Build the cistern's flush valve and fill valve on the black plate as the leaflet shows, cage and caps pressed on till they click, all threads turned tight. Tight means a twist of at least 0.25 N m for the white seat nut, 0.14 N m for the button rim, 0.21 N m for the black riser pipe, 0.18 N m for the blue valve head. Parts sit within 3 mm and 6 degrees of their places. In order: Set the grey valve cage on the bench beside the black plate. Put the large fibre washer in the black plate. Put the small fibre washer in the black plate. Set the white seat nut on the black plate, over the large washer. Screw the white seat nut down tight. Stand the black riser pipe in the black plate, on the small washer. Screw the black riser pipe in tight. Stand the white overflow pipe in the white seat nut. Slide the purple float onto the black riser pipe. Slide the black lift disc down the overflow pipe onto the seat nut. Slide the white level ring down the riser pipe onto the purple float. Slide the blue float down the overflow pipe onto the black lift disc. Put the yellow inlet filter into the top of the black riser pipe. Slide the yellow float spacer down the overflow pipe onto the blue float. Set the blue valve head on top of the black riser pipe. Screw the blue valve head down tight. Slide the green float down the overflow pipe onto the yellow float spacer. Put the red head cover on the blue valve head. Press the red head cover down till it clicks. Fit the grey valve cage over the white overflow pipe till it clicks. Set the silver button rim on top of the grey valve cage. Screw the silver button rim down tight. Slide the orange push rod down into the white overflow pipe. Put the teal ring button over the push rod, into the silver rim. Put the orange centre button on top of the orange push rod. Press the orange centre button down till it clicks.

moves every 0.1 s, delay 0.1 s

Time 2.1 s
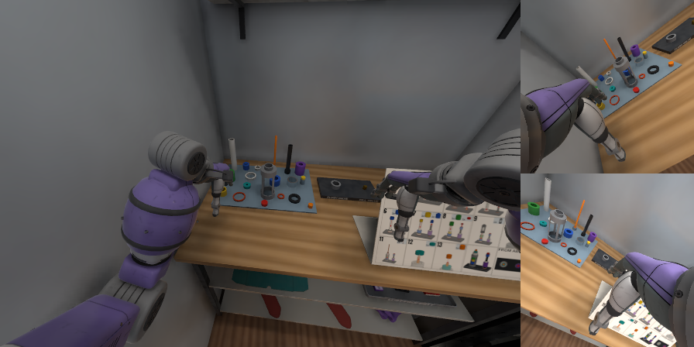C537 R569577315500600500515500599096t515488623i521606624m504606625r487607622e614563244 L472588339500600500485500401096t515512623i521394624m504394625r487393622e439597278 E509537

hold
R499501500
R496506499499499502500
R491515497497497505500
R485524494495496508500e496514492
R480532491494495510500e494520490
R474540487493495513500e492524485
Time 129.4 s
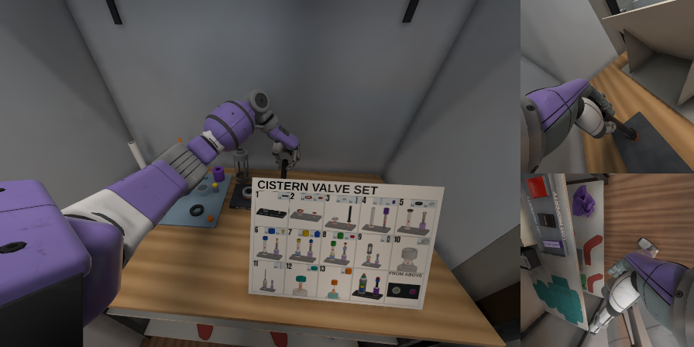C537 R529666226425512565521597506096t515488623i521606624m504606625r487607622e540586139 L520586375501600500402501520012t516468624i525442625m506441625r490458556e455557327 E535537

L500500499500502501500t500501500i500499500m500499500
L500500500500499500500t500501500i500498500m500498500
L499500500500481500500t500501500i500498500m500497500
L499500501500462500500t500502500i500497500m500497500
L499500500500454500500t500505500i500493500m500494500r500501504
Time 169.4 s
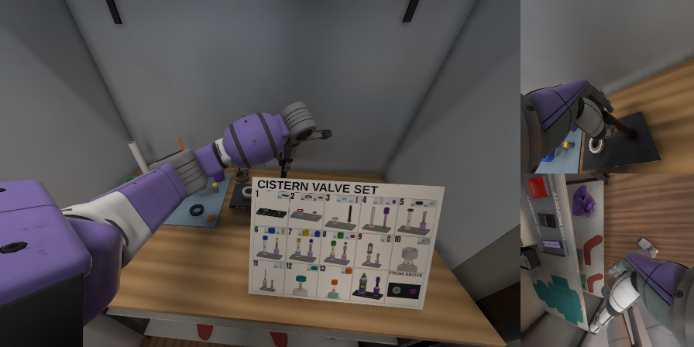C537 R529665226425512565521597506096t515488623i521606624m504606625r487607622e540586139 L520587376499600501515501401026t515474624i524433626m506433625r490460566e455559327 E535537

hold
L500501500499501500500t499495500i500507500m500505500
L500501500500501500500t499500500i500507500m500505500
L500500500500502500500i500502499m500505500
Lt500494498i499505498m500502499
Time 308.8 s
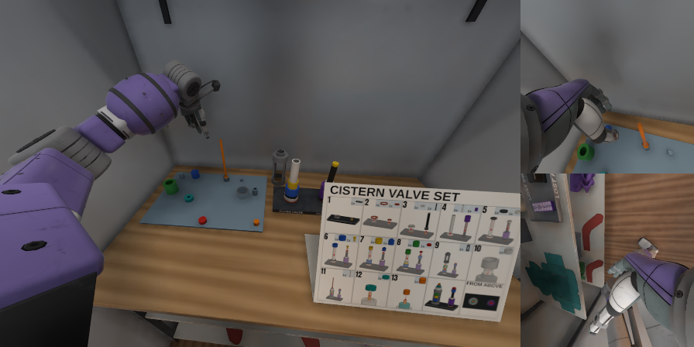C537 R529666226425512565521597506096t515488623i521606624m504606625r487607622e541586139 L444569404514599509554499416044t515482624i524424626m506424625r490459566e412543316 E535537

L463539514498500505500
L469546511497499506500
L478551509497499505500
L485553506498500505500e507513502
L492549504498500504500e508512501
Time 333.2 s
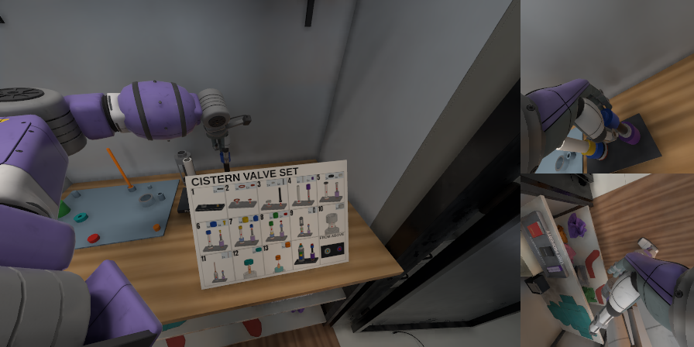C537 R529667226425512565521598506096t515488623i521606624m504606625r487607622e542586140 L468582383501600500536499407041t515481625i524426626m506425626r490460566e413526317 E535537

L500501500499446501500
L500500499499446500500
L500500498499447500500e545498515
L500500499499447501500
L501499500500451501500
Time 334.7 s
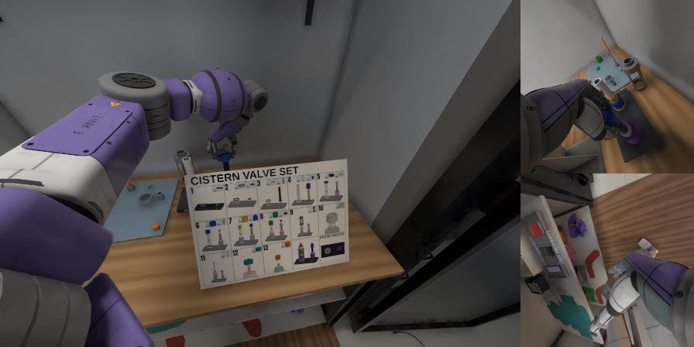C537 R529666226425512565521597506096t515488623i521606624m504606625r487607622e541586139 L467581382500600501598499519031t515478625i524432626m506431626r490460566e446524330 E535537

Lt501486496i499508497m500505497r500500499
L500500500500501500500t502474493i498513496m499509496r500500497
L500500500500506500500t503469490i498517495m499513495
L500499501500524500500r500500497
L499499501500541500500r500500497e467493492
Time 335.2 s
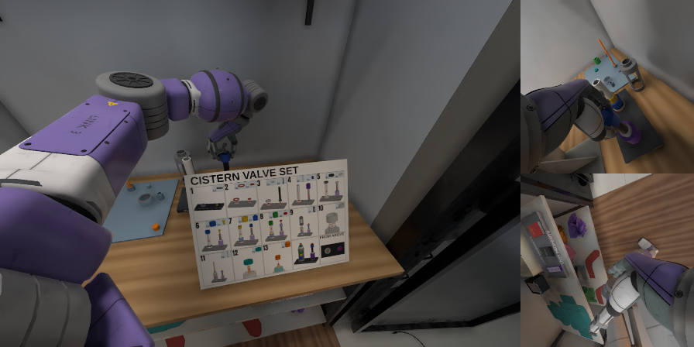C537 R529666226425512565521598506096t515488623i521606624m504606625r487607622e541586139 L467581382500600500599500511028t515476624i524433626m506433625r490460563e442523329 E535537

L499499501500551500500t502480494i498513496m500508497
L500500501500552500500t503476493i498514496m500509497r500500497e457497487
L500500501500552500500t503473491i498515495m500511496r500499497
L500499501500552499500t503470490i498516495m500512495
L500499501500552499500r500499498
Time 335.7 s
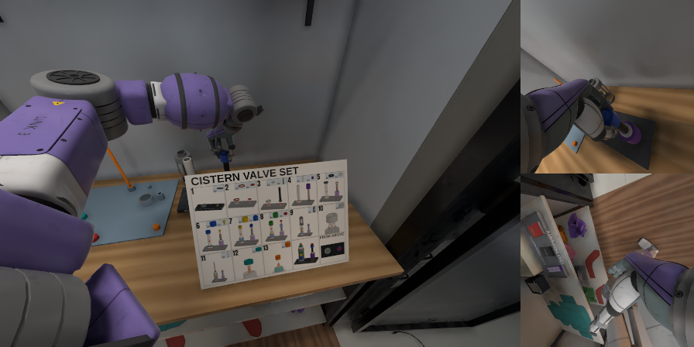C537 R529666226425512565521597506096t515488623i521606624m504606625r487607622e541586140 L467582383500600500577500436028t515476624i524433626m506433625r490459559e425523324 E535537

L500499501501552499500r500499498
L501499500501551500500
L501499500500551500500
L501500500500551500500r500499499
L501500500500549499500t503472491m500511496
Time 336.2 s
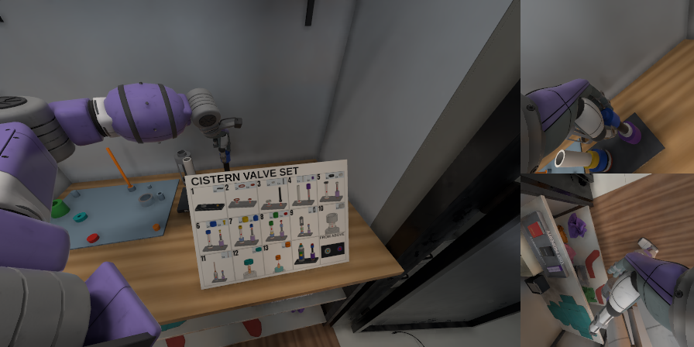C537 R529666226425512565521597506096t515488623i521606624m504606625r487607622e542586139 L467582383500600499495499400028t515476624i524433626m506433625r490458556e406529312 E535537

L500499500500549499500t504471491
L500499500500547500500t504471490m500512495
Re500500499 L500500500501545500500i497517495e508494507
L501500499500546500500
L500499499500547500500
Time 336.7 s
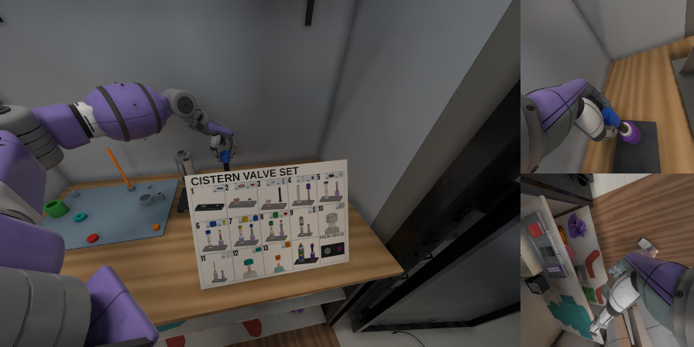C537 R529666226425512565521597506096t515488623i521606624m504606625r487607622e541586139 L467582383500600499422499438028t515476624i524433626m506434625r490457556e404530310 E535537

L501500499500550500500
L501500499500543500500
L501499499500524500500
Lt501474492i498517495m500511496
Lt501473491
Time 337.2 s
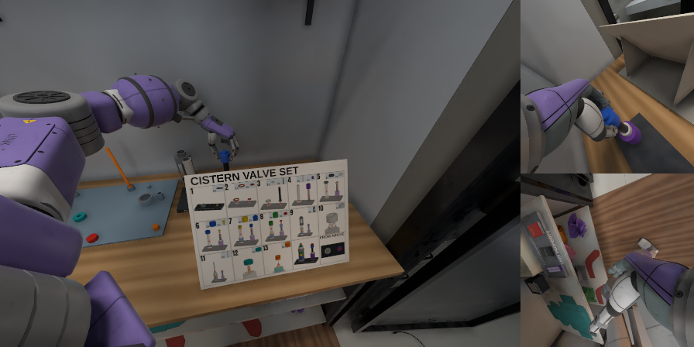C537 R529666226425513565521597506096t515488623i521606624m504606625r487607622e541586139 L467582382500600499400500504028t516475624i524433626m506433625r490457556e417528320 E535537

Lt501479494i498514496m500508497
Lt501489497i499507498m500504498
L500499499500501500500t501499500i500501500m500501500
Lt501500500i500499500m500499500
L500500499500501500500t501501500i500498500m500499500
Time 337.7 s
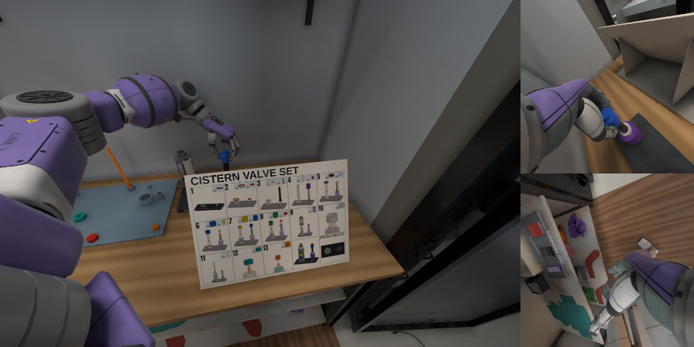C537 R529666226425512565521597506096t515488623i521606624m504606625r487607622e541586139 L467581382500600499400500505030t515477624i524432626m506433625r490457556e417528320 E535537

L500500500500491500500t501501500i500498500m500498500
L499500500500471500500t501502500i500497500m500497500
L499500500500456500500t500504500i500493500m500494500r500501503
L499499499501452500500i500495499r500501505
L500499500501453500500t499501500r500501505
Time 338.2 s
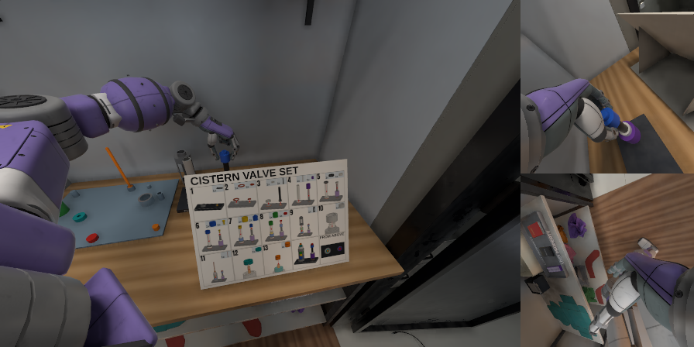C537 R529666226425512565521597506096t515488623i521606624m504606625r487607622e541586139 L467582382499600499404499471037t516480625i524428626m506429625r490457556e409529315 E535537

L501500501500455499500r500501506
L501500501500455499500r500501505
L500500500500454500500i500501500r500501504
L499499500500452500500
L500500501500450500500e515492514
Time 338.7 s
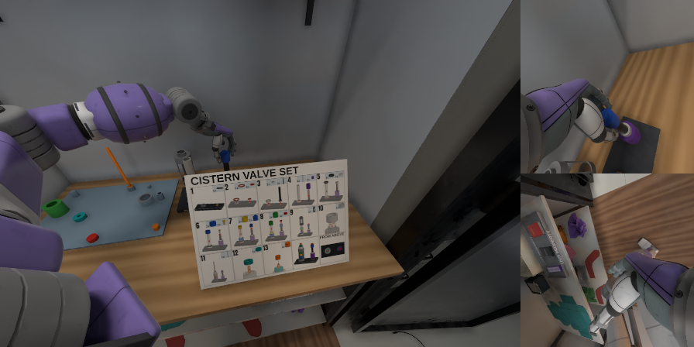C537 R529666226425512565521597506096t515488623i521606624m504606625r487607622e541586139 L467581382500600499456499410041t515481625i524425625m506425625r490459565e402531309 E535537

L500500501500448500500r500500501
L500500501501445500500e532485524
L499501500500445501500
L499500500500445501500e544486526
L500502500499444501500e548488524
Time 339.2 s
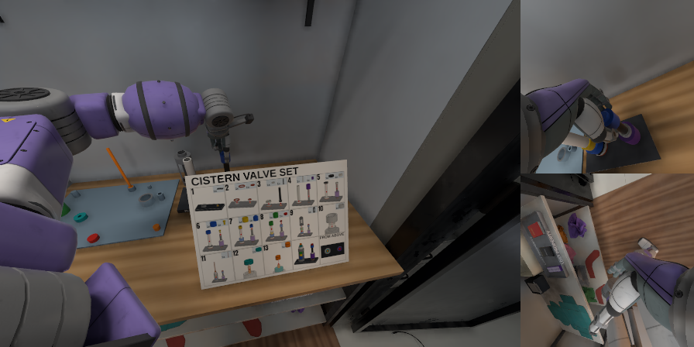C537 R529667226425512565521597506096t515488623i521606624m504606625r487607622e541586140 L467582383502600500545500411041t515481625i524426625m506425625r490459566e415526319 E535537

L500500500499444501500e549489520
L500500499499445500500
L500500499500445500500
L500501499499446501500e546505511
L501500499499455501500
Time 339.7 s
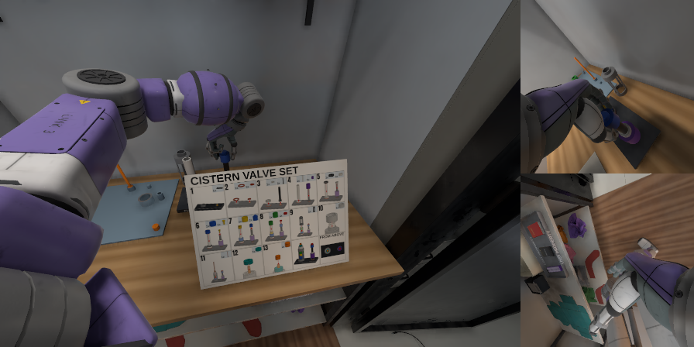C537 R529666226425512565521597506096t515488623i521606624m504606625r487607622e541586139 L467581383501600501599499488041t515481625i524426625m506425625r490459566e438523328 E535537

L501499499500476500500
L500500499500493500500
L499500500
hold
hold
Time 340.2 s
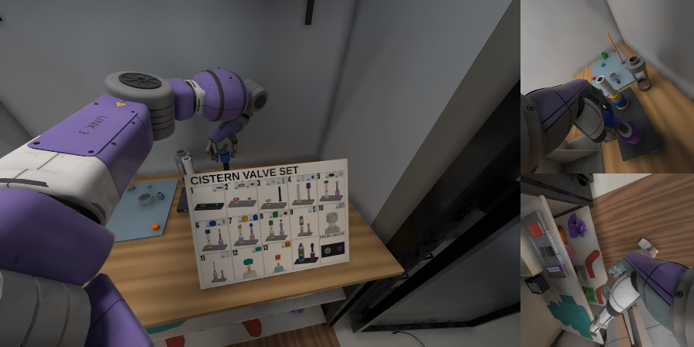C537 R529666226425512565521597506096t515488623i521606624m504606625r487607622e541585139 L467581382500600500596500529041t515481625i524426625m506425625r490459566e448524330 E535537

hold
Lt500497500i500502500m500502500
L500500500500501500500t500495500i500505500m500505500
Lt500495500
L500500500500502500500t500495500i500505500m500505500
L500500500t500501500i500505500m500505500
L500500500500502500500t500501500i499500500m500505500
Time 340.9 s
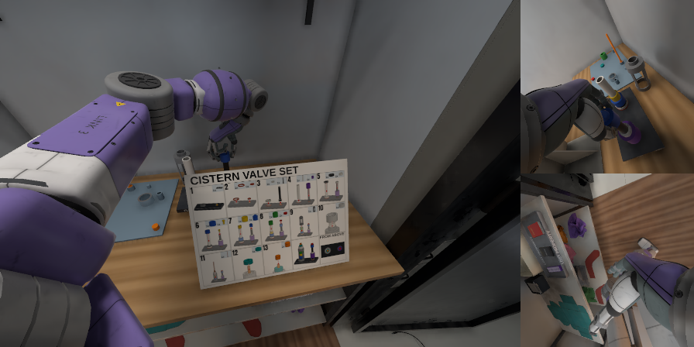C537 R529666226425512565521597506096t515488623i521606624m504606625r487607622e541585139 L467581382500600500596500527032t515477625i524430625m506430625r490459566e447524330 E535537

Lt500494499i499502500m500502500
L501500500500505500500t501482496i499506498m500505498r500500498
L500500501500522500500t502473492i499512497m499510496r500500497
L499500501500541500500t501479494i499511497m500509496
L499500501500551499500t501479494i499511497m500510496r500500497
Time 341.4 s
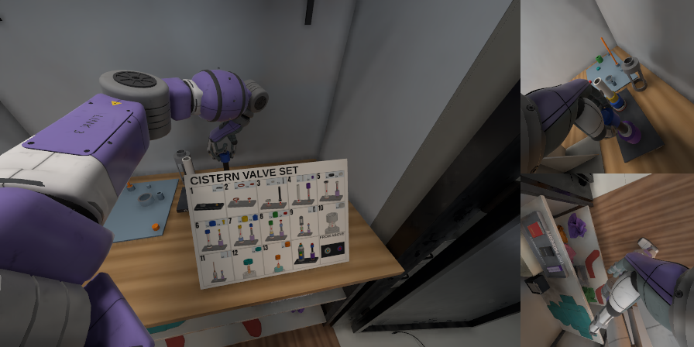C537 R529666226425512565521598506096t515488623i521606624m504606625r487607622e541585139 L467581382500600500599500514028t515475624i524432625m506432626r490459565e444523329 E535537

L499500501500553499500t502477493i498512497m500511496r500500497e455495487
L500500501501553500500t502473491i498513496m500512495
L500500501501554500500t503471490i498514496m499513495r500500497
L500500501500553500500
L500500501500553500500r500499497
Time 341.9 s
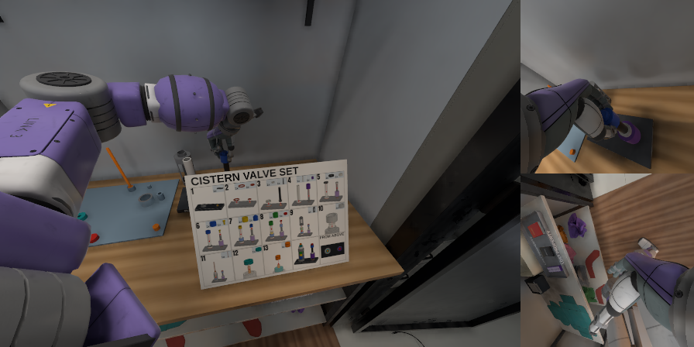C537 R529666226425512565521598506096t515488623i521606624m504606625r487607622e541586140 L467582382500600500570500428027t515475624i524433625m506433625r490459560e422523322 E535537

L500500501500553499500r500499497
L500500501500553499500
L500500501500552500500
L500500501500550500500r500499499
L501500501500549499500
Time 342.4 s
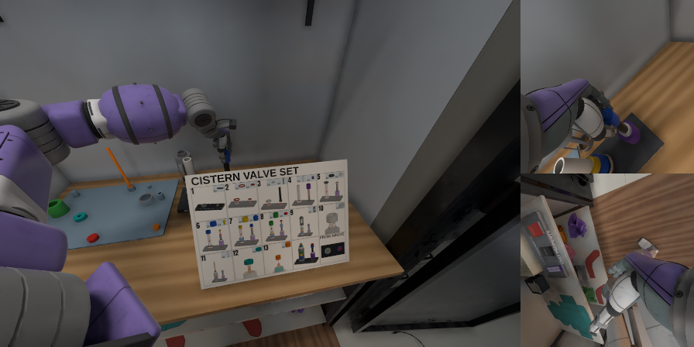C537 R529666226425512565521597506096t515488623i521606624m504606625r487607622e542586140 L467582382500600499474499404027t515475624i524432625m505433625r490458556e403531310 E535537

L501500501500546499500
L501500501500544500500e506496506
L501500500500544500500
L501500500500545500500
L501500500500549500500e529494523
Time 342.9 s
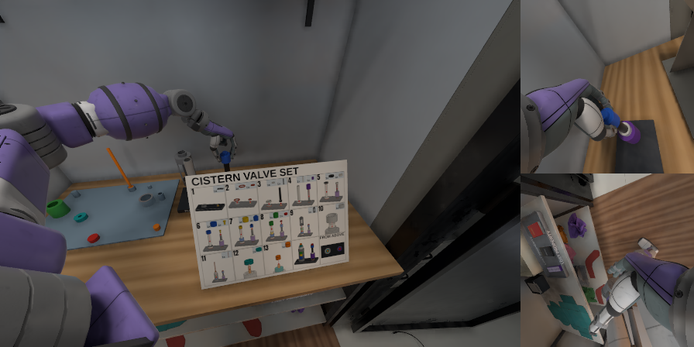C537 R529667226425512565521597506096t515488623i521606624m504606625r487607622e542586140 L468583383500600499416499446027t515475624i524433625m505433625r490457556e405531311 E535537

L501500500500547500500
L502499500500531500500
L502500499500512500500
hold
Lt500472490m501512495r500499500
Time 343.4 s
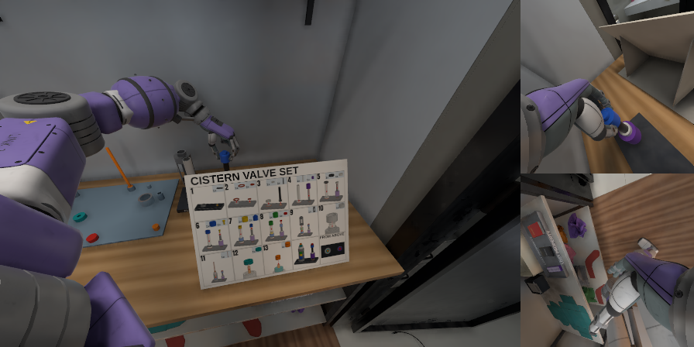C537 R529666226425513565521597506096t515488623i521606624m504606625r487607622e541586139 L467582383500600500400500503027t516475624i524432625m505434625r490457556e416529320 E535537

Lt500480494i498510497m501509497
L501500499499501501500t500494499i500503499m500503499r499500500
L501500499499502501500t501500500i500499500m499500500r500501500
Lt500501500i500498500m499499500
L500500499500497500500t500501500i500498500m500498500
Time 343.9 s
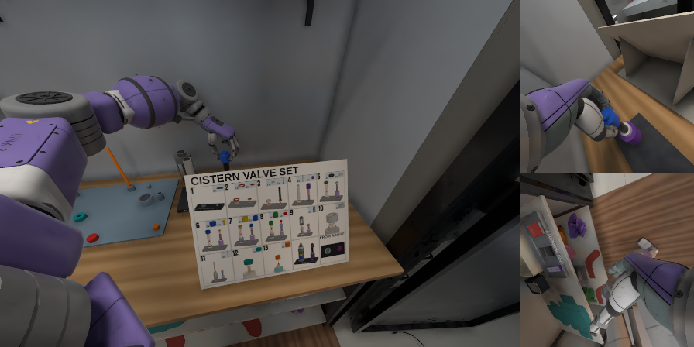C537 R529666226425512565521597506096t515488623i521606624m504606625r487607622e542586139 L468582383500600499400500505030t516477625i524432625m505433625r490457556e417529320 E535537

L499500500500478501500t500501500i500497500m500497500
L499500500500459501500t500504500i500494500m500494500r500501502
L499500499500451500500i500496500r500501505
L500500499501453499500t499502500m501496500r500502507
L501500500500454499500r500502506
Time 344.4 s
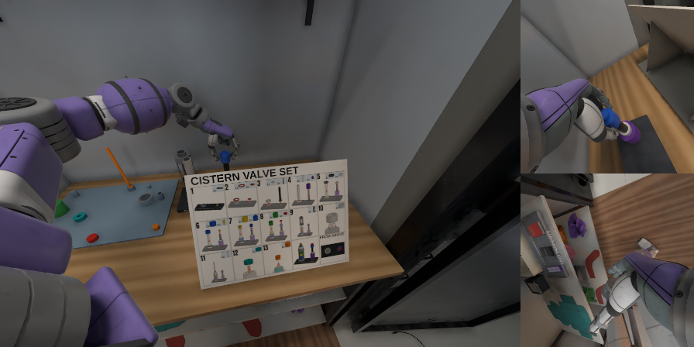C537 R529666226425512565521597506096t515488623i521606624m504606625r487607622e542586139 L467582383499600499408498460039t516481625i524426625m505427625r490459558e407530313 E535537

L501500501500456499500r500501505
L500500501500455500500e498498498
L499500500500454500500
Re500500500 L500499500500451500500r500500501e512490510
L500500501500449500500
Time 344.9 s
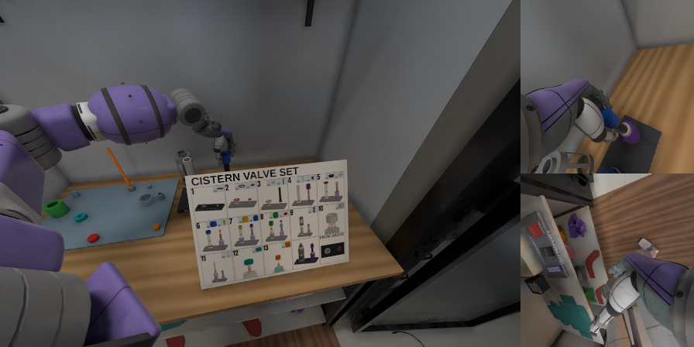C537 R529666226425512565521597506096t515488623i521606624m504606625r487607622e542586140 L468583383500600499466499406041t515481625i524426625m506426625r490460565e403531310 E535537

L499499502501447500500
L499500501500446500500e537484523
L500500500500446501500
L500499500500447501500
L500501499499446501500e547492521
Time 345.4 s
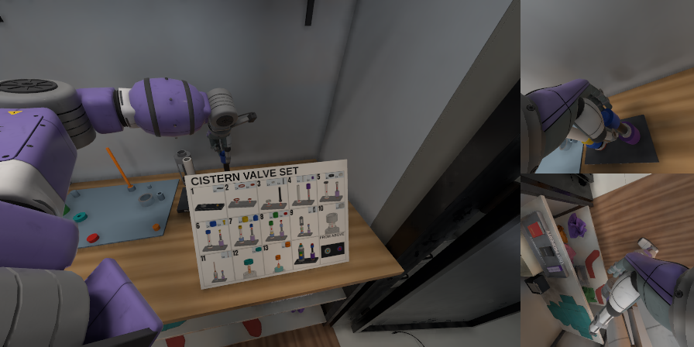C537 R529666226425512565521597506096t515488623i521606624m504606625r487607622e542586139 L467582383502600500555499416041t515481625i524426625m506426625r490460566e417523320 E535537

L500501499499446500500
L500500499499447500500e547499516
L500501499499447501500
L501500499500453501500
L501500499500472500500
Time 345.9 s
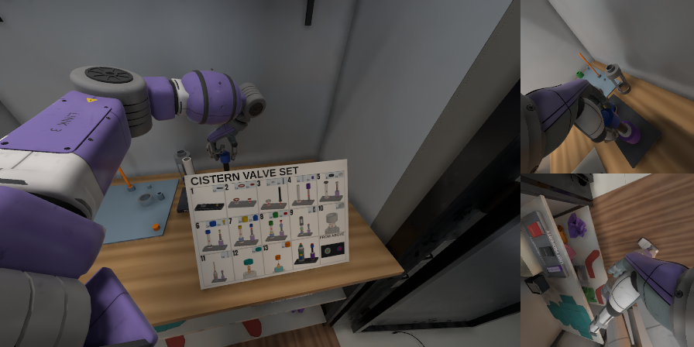C537 R529666226425512565521598506096t515488623i521606624m504606625r487607622e541586139 L467582382501600501600499496041t515481625i524426625m506426625r490460566e440522328 E535537

L500500500500491500500
hold
hold
L500500500500501500500t500495500i499504500m500504500
Lt500494500i499505500m500505500
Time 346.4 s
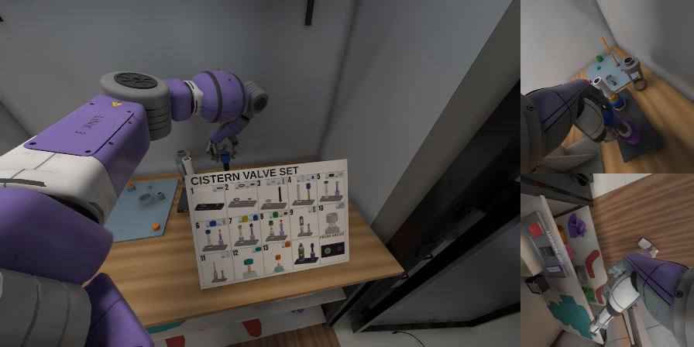C537 R529666226425512565521597506096t515488623i521606624m504606625r487607622e541586139 L467582382500600501598500521041t515481625i524426625m506426625r490460566e446524330 E535537

L499499500500502500500t500494500m500505500
Lt500498500i500504500m500505500
L500500500500502500500t500500499i500505500m500505500
Li501500500m500505500
L500500500500502500500t500487497i500504499m500504498r500499499
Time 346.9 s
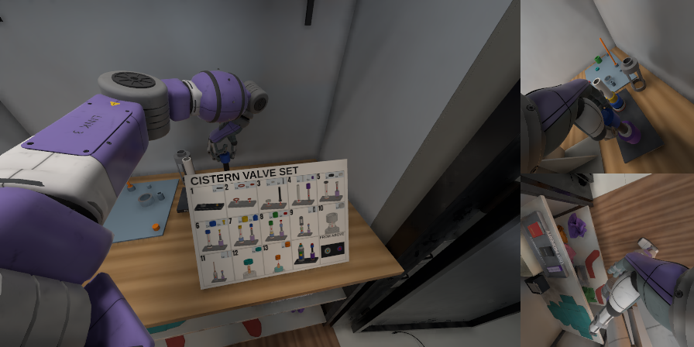C537 R529666226425512565521597506096t515488623i521606624m504606625r487607622e541586139 L467582382500600501598500518031t515478625i524431626m506432626r490460566e445524330 E535537

L500500500500505500500t502476494i499508497m500508496r500500497
L500500501500521500500t503468490i498513496m499512494e484493496
L499500501500539500500i498514496r500500497
L499500501500549500500t503472491r500500497
L499500501500552500500
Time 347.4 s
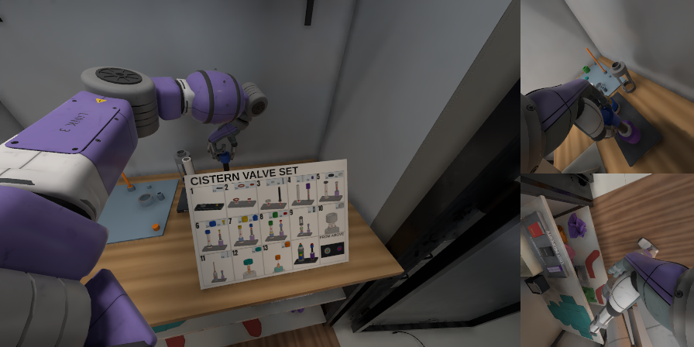C537 R529666226425512565521598506096t515488623i521606624m504606625r487607622e541586139 L467582382500600500599500489028t515475624i524432625m505433625r490460563e439522328 E535537

L499500501500553500500r500500497e455501482
L500500501500552500500
L500500501500553500500r500499497
L500500501500553499500
L500500501500552499500
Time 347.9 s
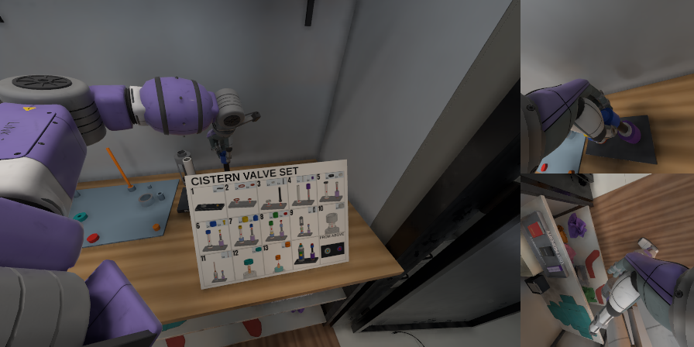C537 R529666226425512565521598506096t515488623i521606624m504606625r487607622e541586140 L467582382500600499550499413028t515475624i524432625m505433625r490460559e417524320 E535537

L500500501500552500500t502472490r500499499
L500500500501551500500
L501500500500550499500
L501500500500547499500t502472491r500499499
L501500500500548500500
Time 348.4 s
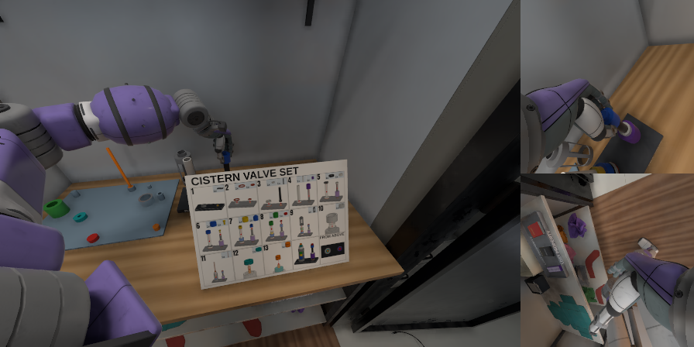C537 R529666226425512565521597506096t515488623i521606624m504606625r487607622e542586140 L467583382500600499463499407027t516475624i524431625m505433625r490458557e403531309 E535537

Re500500499 L501500500501546500500e508495507
L501500500501546500500
L500500500500546500500
L501500500500549500500
L501500499500544500500
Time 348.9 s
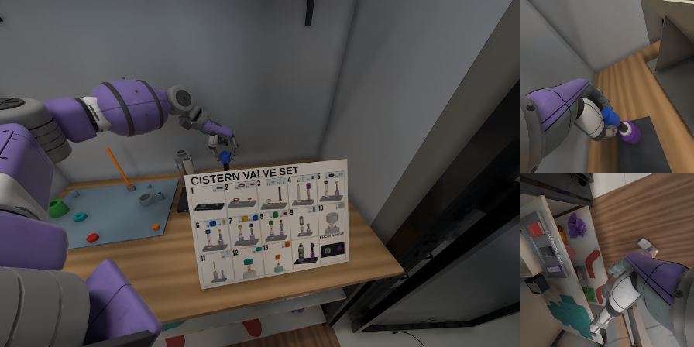C537 R529666226425512565521597506096t515488623i521606624m504606625r487607622e542586139 L467582383499600499407499464027t516474624i524431625m505433625r490457556e407529314 E535537

L501500499500526499500
hold
hold
L501500499
Lt500483496i499509498m501507498
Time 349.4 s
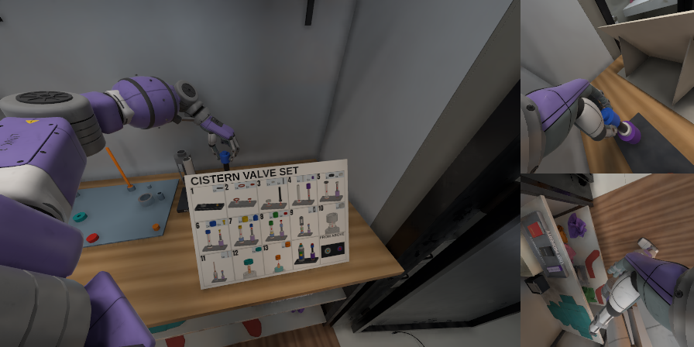C537 R529666226425512565521597506096t515488623i521606624m504606625r487607622e542586139 L467582382500600499400500504027t516475624i524432625m505433625r490457556e417528320 E535537

L501500499500501500500t500497500i500501500m500501500
L501500499500502501500t500501500i500499500m500499500
Lt501501500i500498500m499498500
L500500500500493500500t501501500i500497500m500498500
L499500500500473500500t501501500i500497500m500497500
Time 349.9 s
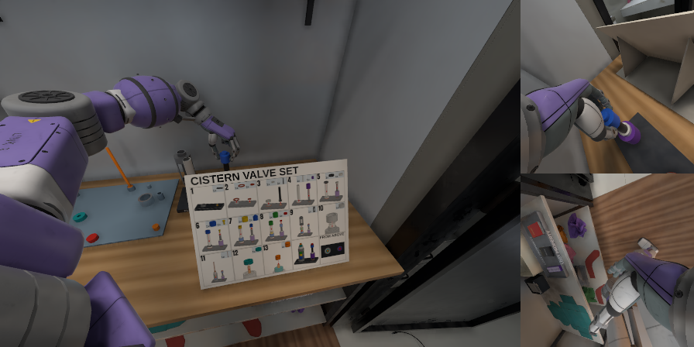C537 R529666226425512565521597506096t515488623i521606624m504606625r487607622e541586139 L468582382499600499400499505032t515478625i524430625m505431625r490457556e417528320 E535537

L499500500500457500500t500504499i500495500m500495500r500501503
L499500499501452499500i500497500m501496500r500501505
L500500500501454499500t500502500m501497500r500501505
L501499500500454499500r500501506
L501499501500454500500t500499500r500501505
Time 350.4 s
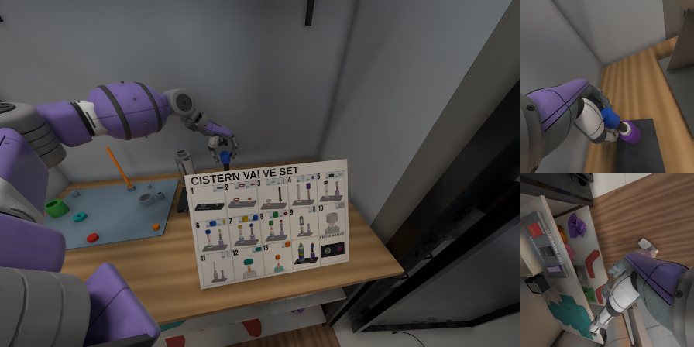C537 R529666226425512565521597506096t515488623i521606624m504606625r487607622e542586139 L467582382500600499423499436041t515482624i524425625m506426625r490459561e404530311 E535537

L500500501500453500500r500501504
L499500501500452500500
L499500501500450500500e514492513
L500500501500447500500
Re500501500 L500500501501446500500e531484522
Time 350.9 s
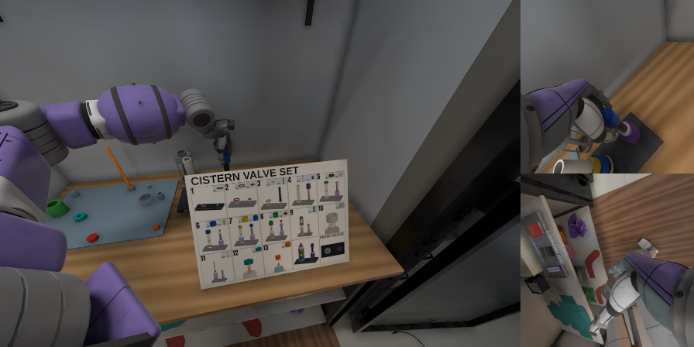C537 R529666226425512565521597506096t515488623i521606624m504606625r487607622e542586139 L467582383501600499497499400040t515481624i524425625m506426625r490460566e405530311 E535537

L500501500500445500500
L499499500500446501500
L500500500499445501500e547489523
L500501500499445501500
L500500499499445501500
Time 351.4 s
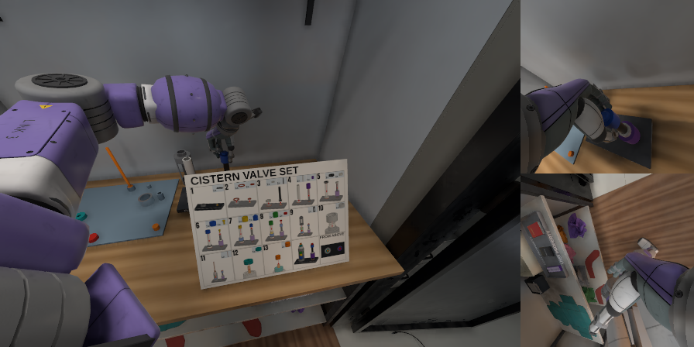C537 R529666226425512565521597506096t515488623i521606624m504606625r487607622e541586139 L467582383501600501580499441040t515481624i524425625m506426625r490460566e423523323 E535537

L500501498499445501500e546503514
L500500499500445500500
L501500499500454500500e538505508
L501500499500474500500
L500500500500492501500
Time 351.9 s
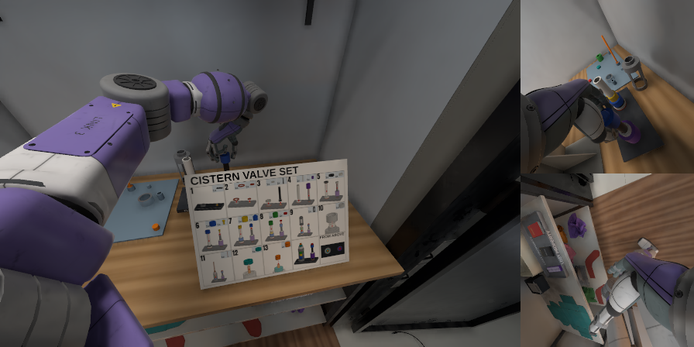C537 R529666226425512565521597506096t515488623i521606624m504606625r487607622e541586139 L467582382501600501596499527040t515481624i524425625m506426625r490460566e446524330 E535537

hold
hold
L500500501500501500500t500496500i500504500m500504500
L500500501500502500500i500505500m500505500
Lt500496500i500505500
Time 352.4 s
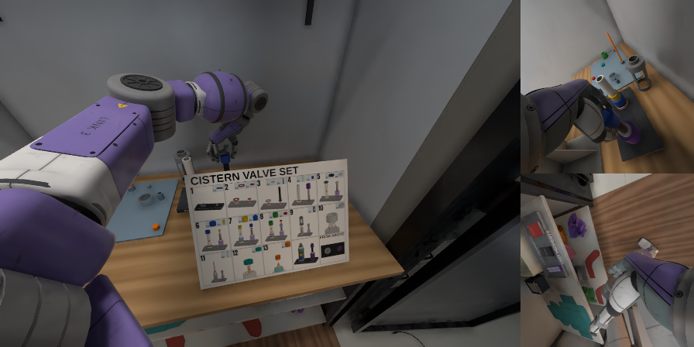C537 R529666226425512565521597506096t515488623i521606624m504606625r487607622e541586139 L467582382500600501596500528037t515479624i524427625m506428625r490460566e448525330 E535537

L500500500500502500500t500496500i500505500m500505500
Lt499501500i500505500m500505500
L499500500500502500500t499501500i500501500m501500500
Lt500490498i499504499m500504498r500500499
L500500500500505499500t502477494i499508497m500508496r500500497
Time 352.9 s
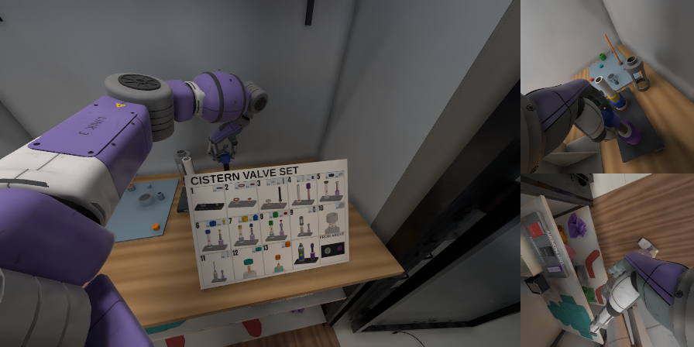C537 R529666226425512565521597506096t515488623i521606624m504606625r487607622e541586139 L467582382500600501597500525032t515479624i524432626m506432626r490460566e447524330 E535537

L500500500500522500500t503470491i498512496m499512495
L500500501500540500500i498513496r500500497e469491493
L499500501500550500500i498514496m500513495r500500497
L499499501500553500500t502473491
L499500501500553500500r500500497e455499485
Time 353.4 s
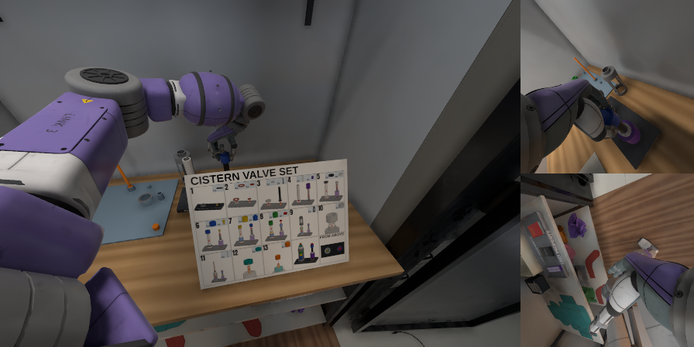C537 R529666226425512565521598506096t515488623i521606624m504606625r487607622e541586139 L467582382500600500595500468028t516475624i524433625m506433625r490460561e436522328 E535537

L500500501500552499500r500499497
L500500501500552499500
L500500501500553500500
L500500501500553500500r500499498
L500500501500552500500
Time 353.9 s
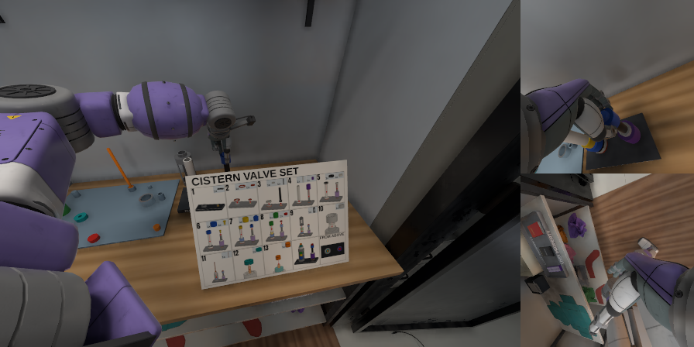C537 R529667226425512565521598506096t515488623i521606624m504606625r487607622e541586140 L467583383500600499530499405027t515475624i524433625m506433625r490459558e414526318 E535537

L500500500500551499500
L500500500500551499500
L500500500500548499500
L500500500501546500500
L500500500501545500500
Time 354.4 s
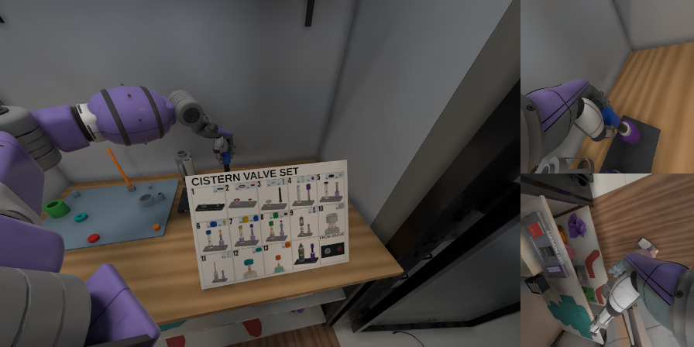C537 R529667226425512565521597506096t515488623i521606624m504606625r487607622e541586140 L468583383500600499445499416027t515475624i524433625m506433625r490458556e402531309 E535537

L500500500500545500500
L500499500500540500500
L501499500500526499500
hold
hold
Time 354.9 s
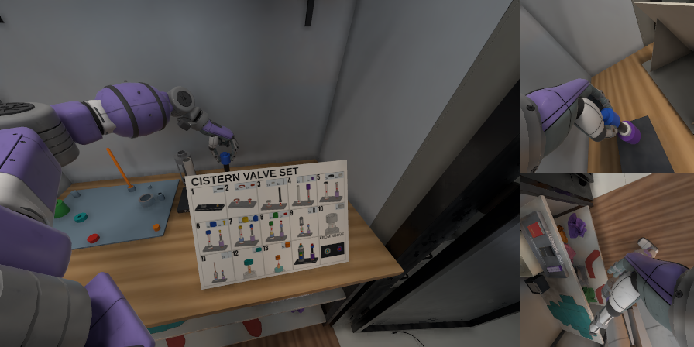C537 R529667226425512565521597506096t515488623i521606624m504606625r487607622e541586140 L467583383500600499407500464027t516475624i524433625m507433625r490458556e407531313 E535537

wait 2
Lt502474492i498513497m499512496r500499500
L500499500500501500500t501487497i499506498m500506498
Lt500501500i500500499m501500500r500501500
L500500500500501501500i500499500m500499500r500501500
L500500500500498501500t500501500i500498500m500498500
L500500500500483500500t500501500m500498500
